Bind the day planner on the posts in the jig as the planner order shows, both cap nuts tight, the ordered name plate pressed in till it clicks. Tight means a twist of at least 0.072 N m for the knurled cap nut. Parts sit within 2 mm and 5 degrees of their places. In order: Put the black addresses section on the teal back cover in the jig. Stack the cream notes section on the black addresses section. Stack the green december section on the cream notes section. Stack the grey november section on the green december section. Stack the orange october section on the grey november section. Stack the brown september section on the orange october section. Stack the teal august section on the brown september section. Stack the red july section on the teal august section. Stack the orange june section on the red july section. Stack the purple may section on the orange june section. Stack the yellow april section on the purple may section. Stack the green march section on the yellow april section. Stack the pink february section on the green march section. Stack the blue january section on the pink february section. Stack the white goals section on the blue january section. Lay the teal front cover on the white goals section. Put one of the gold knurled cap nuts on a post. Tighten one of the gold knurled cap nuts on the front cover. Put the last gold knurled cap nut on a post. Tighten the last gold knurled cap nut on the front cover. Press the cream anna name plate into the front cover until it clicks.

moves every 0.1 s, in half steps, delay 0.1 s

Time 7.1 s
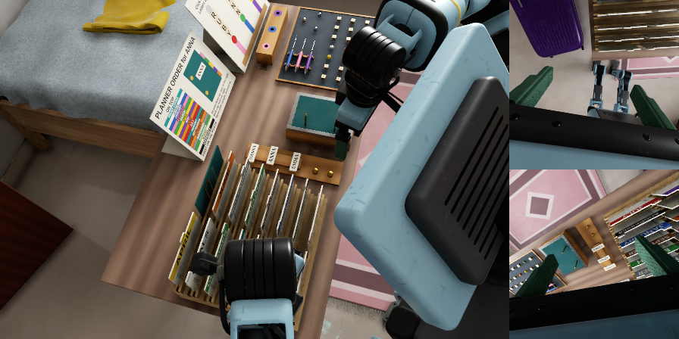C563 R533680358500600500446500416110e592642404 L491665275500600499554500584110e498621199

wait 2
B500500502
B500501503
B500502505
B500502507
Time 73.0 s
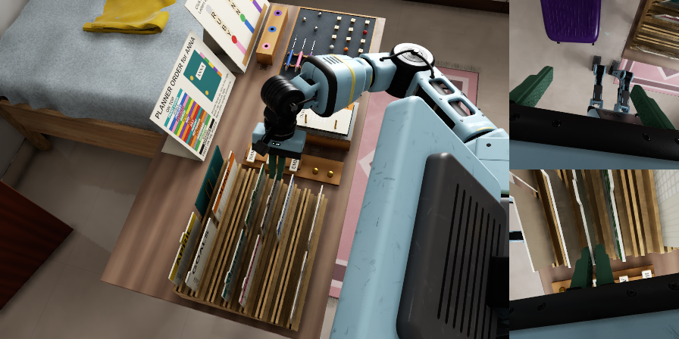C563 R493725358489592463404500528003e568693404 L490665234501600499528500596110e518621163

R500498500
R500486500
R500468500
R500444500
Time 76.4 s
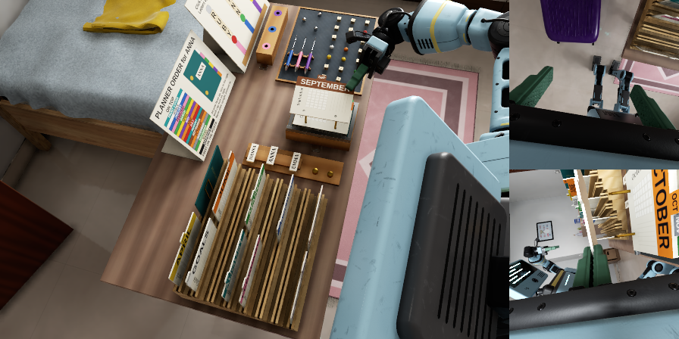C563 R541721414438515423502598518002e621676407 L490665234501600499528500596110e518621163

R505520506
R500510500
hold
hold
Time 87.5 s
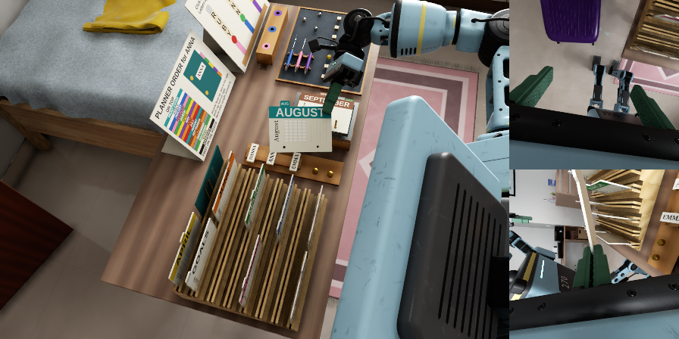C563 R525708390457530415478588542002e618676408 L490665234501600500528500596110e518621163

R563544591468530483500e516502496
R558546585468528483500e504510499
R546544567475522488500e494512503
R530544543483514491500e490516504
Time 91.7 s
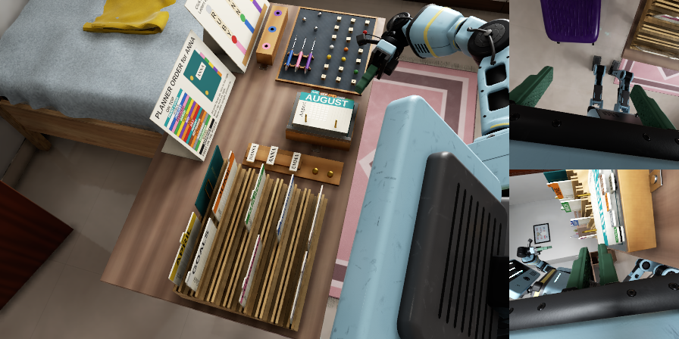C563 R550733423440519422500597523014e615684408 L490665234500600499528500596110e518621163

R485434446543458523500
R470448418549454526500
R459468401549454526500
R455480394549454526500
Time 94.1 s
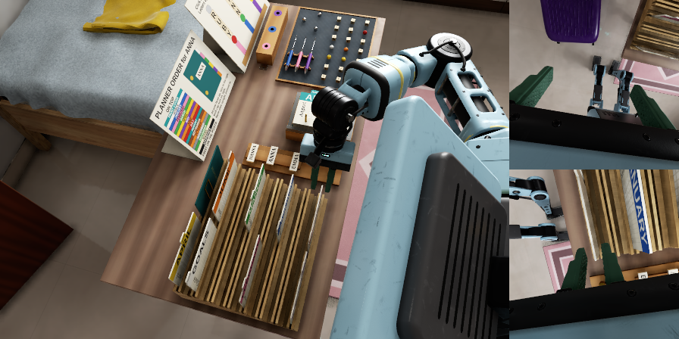C563 R519728350489592463404500528022e589692409 L490665234501600499528500596110e518621163

R500534500
R500520500
R500510500
hold
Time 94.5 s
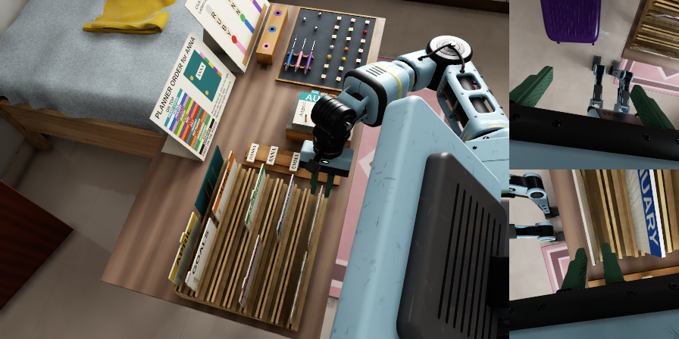C563 R519734350489592462404500528022e590694409 L490665234501600499528500596110e518621163

R500500500
R500500500499500501478
hold
hold
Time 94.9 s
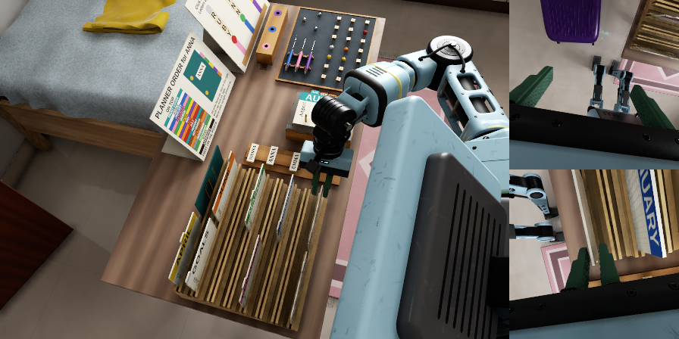C563 R519735350489592462404500528008e590694409 L490665234501600499528500596110e518621163

hold
R500496500
R500484500
R500468500
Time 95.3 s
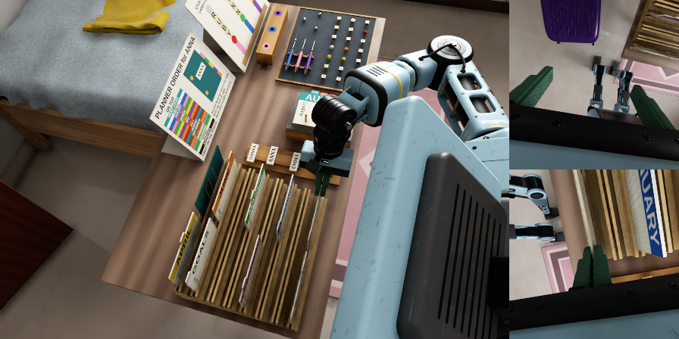C563 R519734350489592462404500528002e590694409 L490665234501600499528500596110e518621163

R500446500
R500430500
R500438500
R500458500
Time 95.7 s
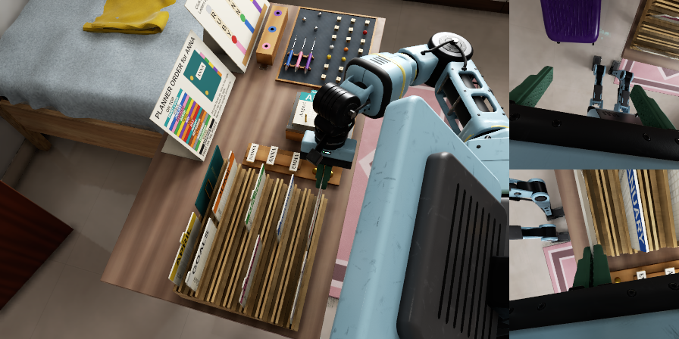C563 R519722350488592462404499528002e589692409 L490665234501600499528500596110e518621163

R500478500
hold
hold
hold
R501486504496504496500
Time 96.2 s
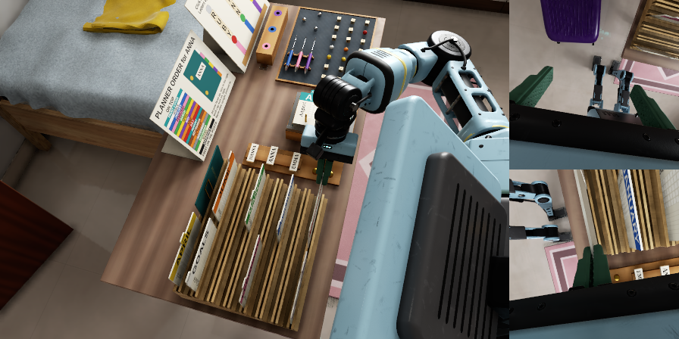C563 R519718350489592462404500528002e587691409 L490665234501600499528500596110e518621163

R504470510489510494500
R511454523478520488500
R519450537467530482500
R526464557457540477500
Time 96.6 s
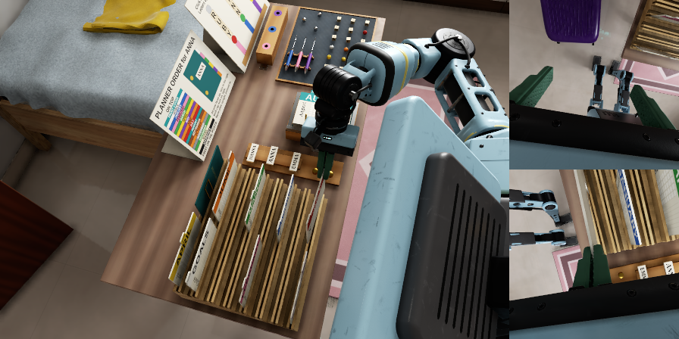C563 R520712352490589455407507535002e590689410 L490665234501600499528500596110e518621163

R533484573451544474500
R535500582450546473500
R534506586450546473500
R532510587451546474500
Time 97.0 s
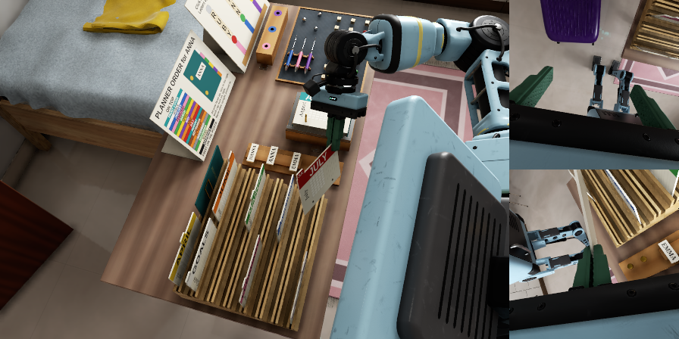C563 R526708367487571431425539554002e609681409 L490665234501600499528500596110e518621163

R532512587451546474500
R532516587451546474500e534480490
R531520589450544473500
R528524589450544473500
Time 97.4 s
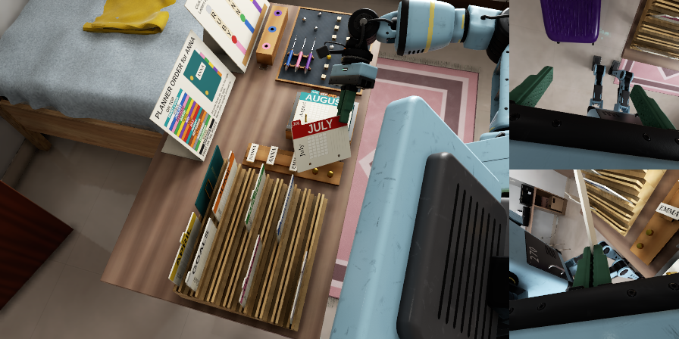C563 R533710385472547416456571555002e620673407 L490665234501600499528500596110e518621163

R528528589451544471500
R530530587453544473500
R527532584456542476500
R520536569464534482500
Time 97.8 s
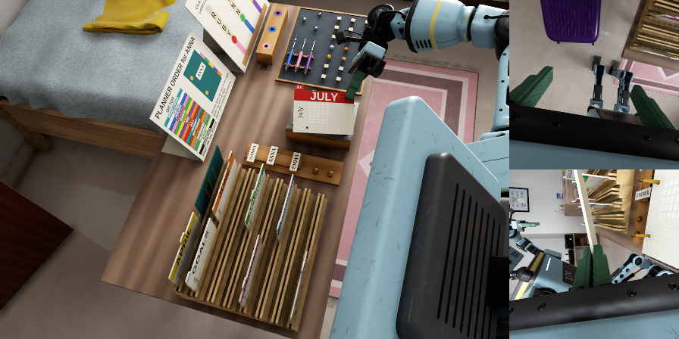C563 R539716405451524416489594533002e621673406 L490665234501600499528500596110e518621163

R514536547474524486500
R506532521485512492500
R501522507494504497500
R500512500
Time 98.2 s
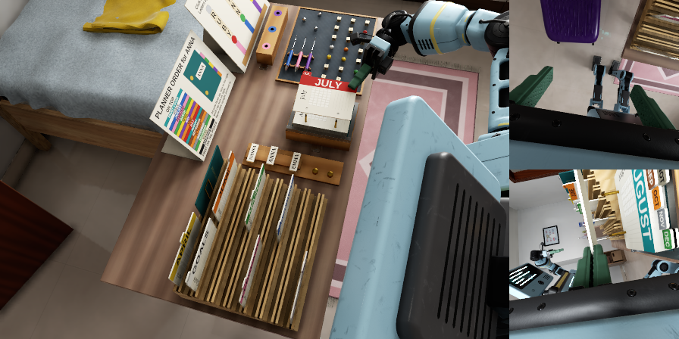C563 R543723416437513423504599514002e619677407 L490665234501600499528500596110e518621163

hold
hold
hold
R499504499500502500500
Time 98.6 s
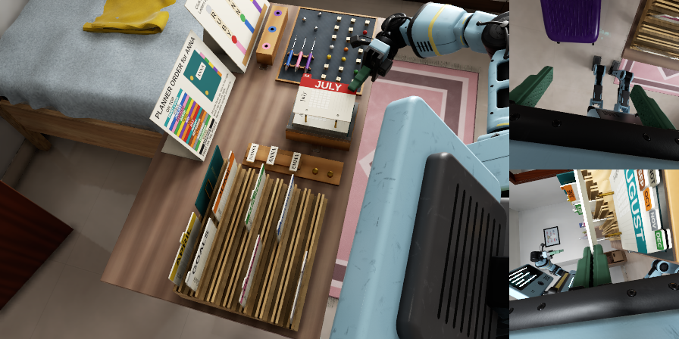C563 R543724416437513423504599514002e619678407 L490665234501600499528500596110e518621163

R499510499
R499516499500502500500
R499520499
R500520500
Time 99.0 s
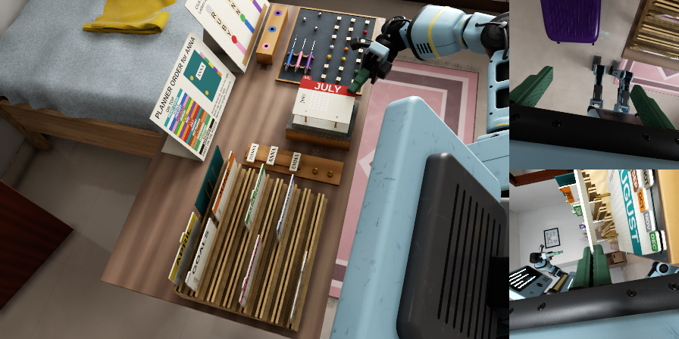C563 R543727415436513424504599514002e619678407 L490665234501600499528500596110e518621163

R500516500
R500514500
R500514500
R500512500
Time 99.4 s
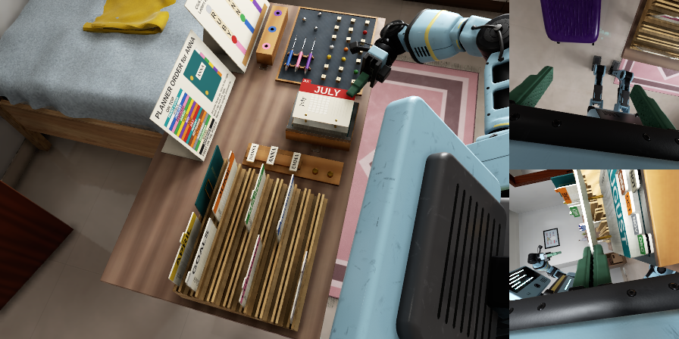C563 R543730415436513424504599514002e617680408 L490665234501600499528500596110e518621163

R500508500
R499504499
hold
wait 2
R500510500
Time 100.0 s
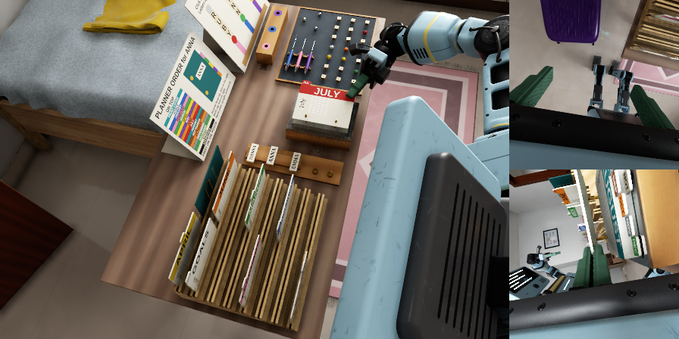C563 R542732416436513424504599514002e617681408 L490665234501600499528500596110e518621163

R500518500
R500522500
R499520499500502500511
R499512499503502500500
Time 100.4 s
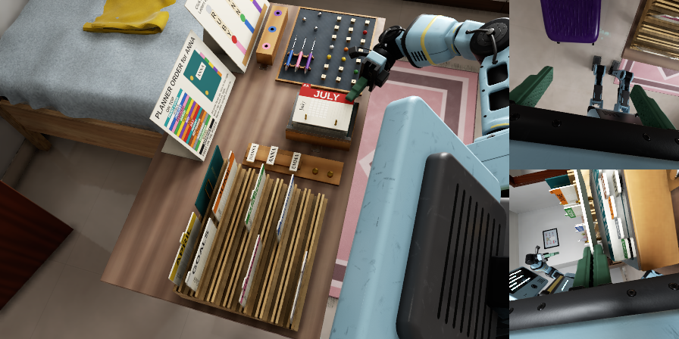C563 R542736416436513424504599514002e616683408 L490665234501600499528500596110e518621163

R499500499507500499500
hold
hold
hold
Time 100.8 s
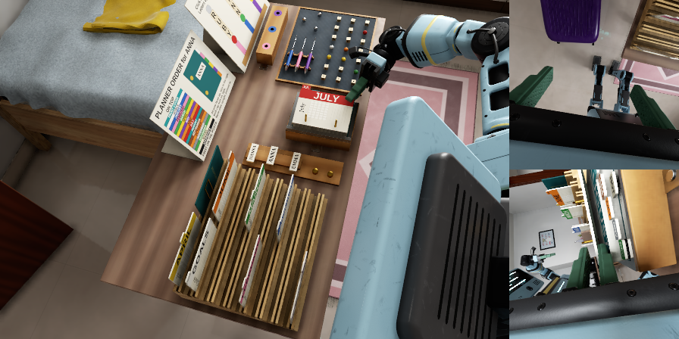C563 R542736415436516425505598517013e616682408 L490665234501600499528500596110e518621163

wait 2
R507500507
R516500518
R529500531
R534494539501498501500
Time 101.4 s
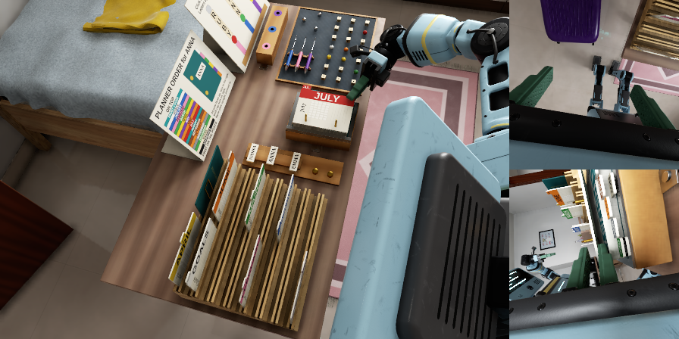C563 R544736417436516425505598517013e616683408 L490665234501600499528500596110e518621163

R529474534510492505500
R516452518517484509509
R492430494526474514500
R466418472533468518500
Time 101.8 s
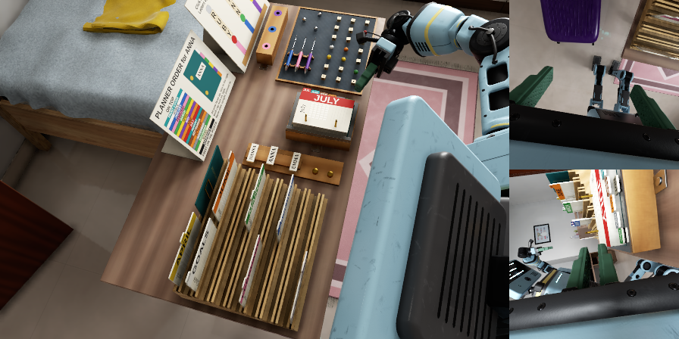C563 R549731424440519422500597523016e615683408 L490665234501600499528500596110e518621163

R442424453538464520500
R427434442539462521500
R417442438539462521500
R414444435539462521500
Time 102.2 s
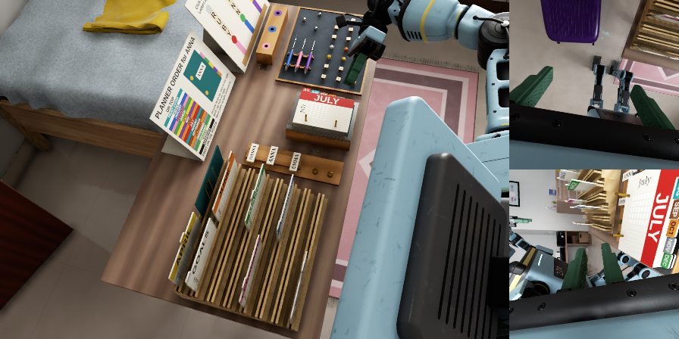C563 R539715415457533416478587545022e615680408 L490665234500600499528500596110e518621163

R414446435539464521500
R413450436539464521500e419520510
R409462435538464520500e406514505
R406472432539462521500
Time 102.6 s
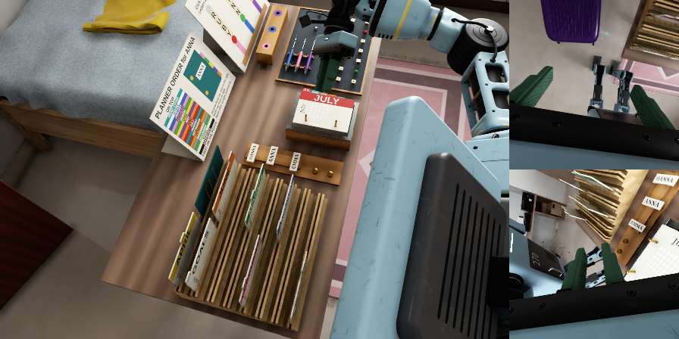C563 R520704401474552419451566558022e602685410 L490665234500600499528501596110e518621163

R405486430540462520500
R402494433539464521500
R400500432539464521500
R399502433539464521500
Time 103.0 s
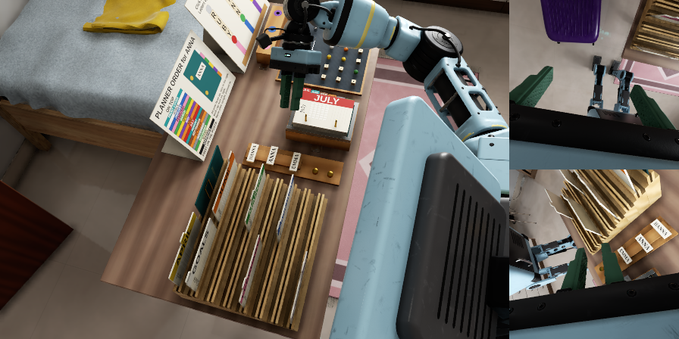C563 R500700387486571431427539556022e578686408 L490665234501600499528501596110e518621163

R398500431539462521500
R400502434539464521500
R410506442535468520500
R427510454528474515500
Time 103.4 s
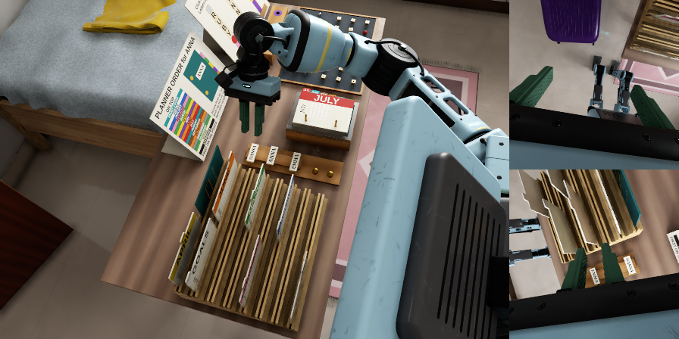C563 R478700372490586451409513540022e554683399 L490665234500600499528501596110e518621163

R454512472518484511500
R476512486510492505500
hold
hold
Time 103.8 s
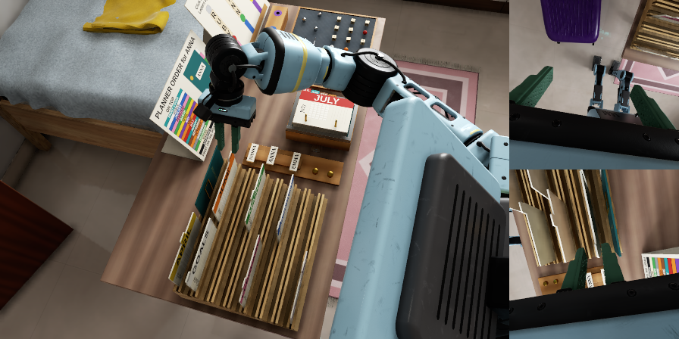C563 R467702365490592462404500528022e543681392 L490665234501600499528500596110e518621163

hold
hold
R500510500
R499520501
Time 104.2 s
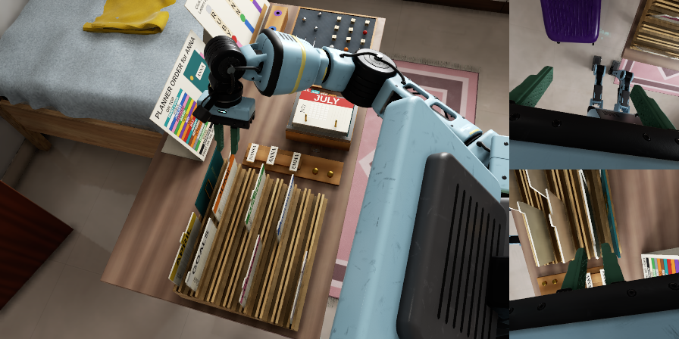C563 R467703365490592463404500527022e543681391 L490665234501600499528500596110e518621163

R500532503499502501500
R500542503
R501546501
R500544500
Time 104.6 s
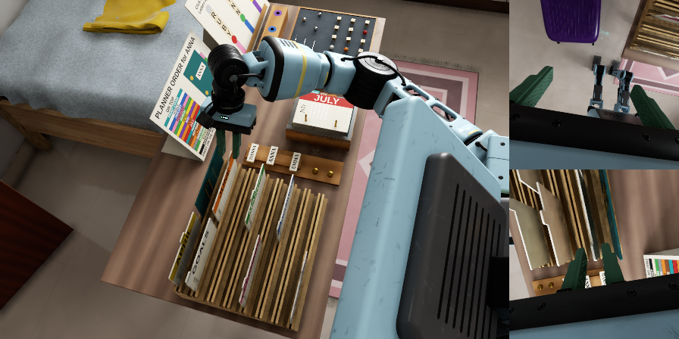C563 R467710365489592462404500528022e545684393 L490665234501600499528500596110e518621163

R500534500
R500522500
hold
hold
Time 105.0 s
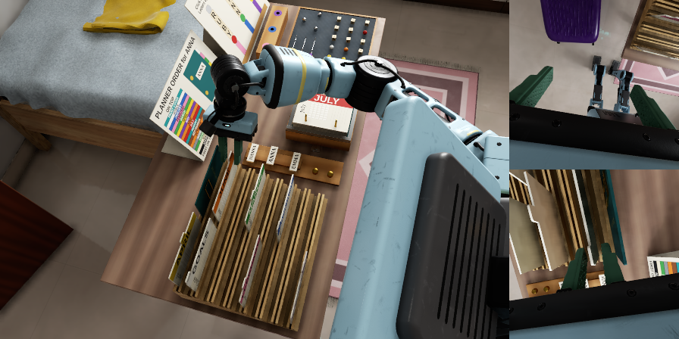C563 R467717365489592462404500528022e546688393 L490665234501600499528500596110e518621163

R500500500500500500478
hold
hold
hold
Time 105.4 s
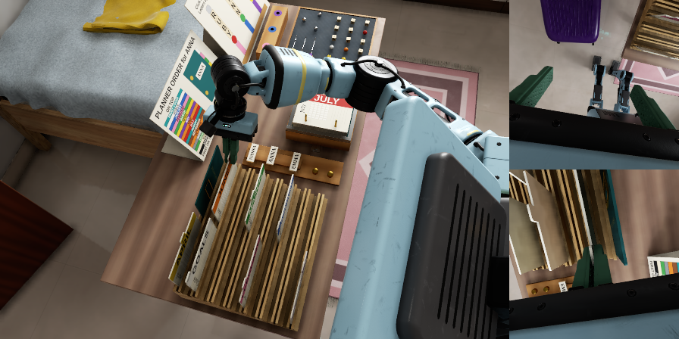C563 R467717365489592462404500528003e546688393 L490665234501600499528500596110e518621163

R499498501
R499486501
R500468500
R500444500
R500430500
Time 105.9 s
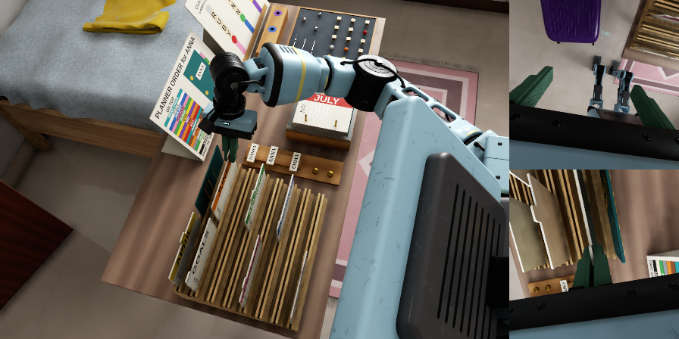C563 R467713366489592462404500528003e545687393 L490665234501600499528500596110e518621163

R500436500
R500458500
R500480500
R500494500
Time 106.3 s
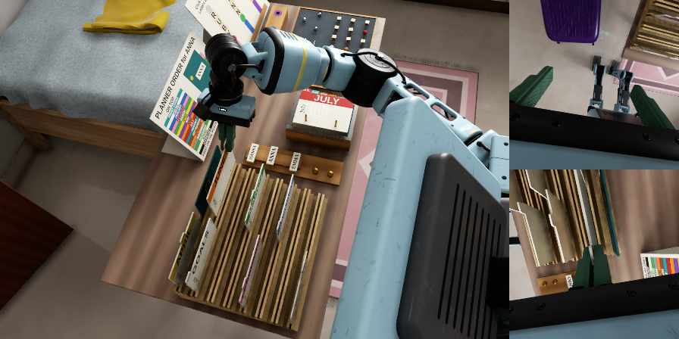C563 R467701366489592462404500528003e543681392 L490665234500600499528500596110e518621163

hold
hold
R503484500497504500500
R508464503492508497500
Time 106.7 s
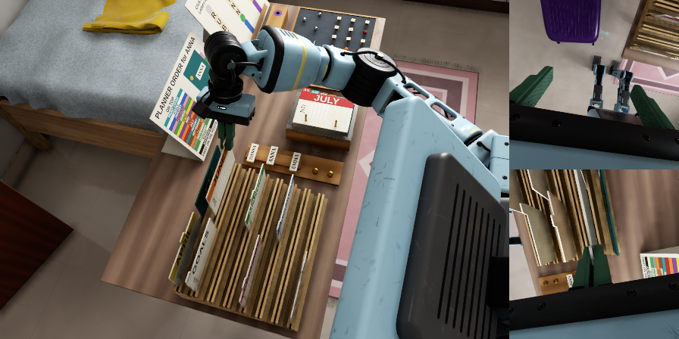C563 R467700365489592462404500529003e543680391 L490665234501600499528500596110e518621163

R521442511482516489500
R536434518471526483500e525470518
R557456532462534480500e559486540
R576488544457538477500
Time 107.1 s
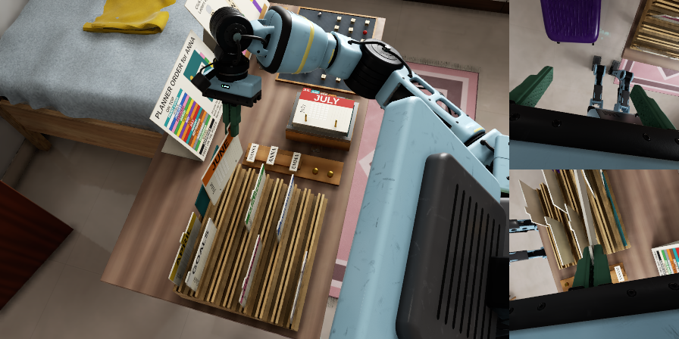C563 R473688368490586449410514542003e545676393 L490665234501600499528500596110e518621163

R587520552456540476500
R594536557454540474500
R596542558453540476500
R594544560454542477500
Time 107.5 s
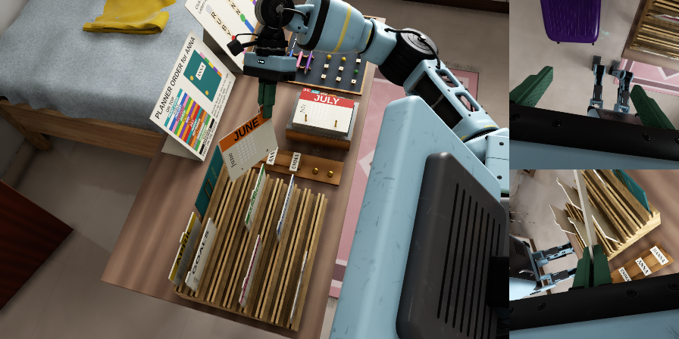C563 R491693379485568428430544556003e566683405 L490665234501600499528500596110e518621163

R594544560456542476500
R594544563456540476500
R593542564456540476500
R590544564456540476500
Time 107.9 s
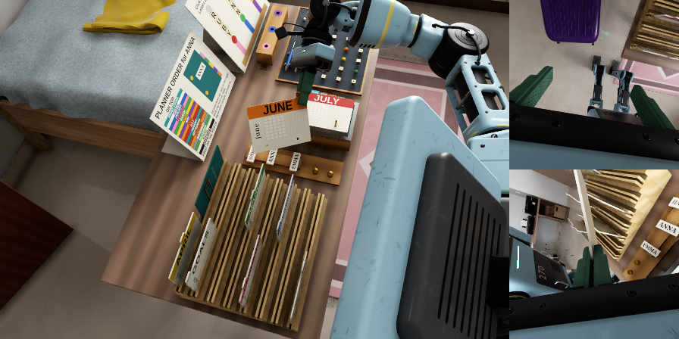C563 R511702393470545416459573554003e595687410 L490665234501600500528500596110e518621163

R590546564456540476500
R588548565456540476500
R584550564457540477500
R580552559461536479500
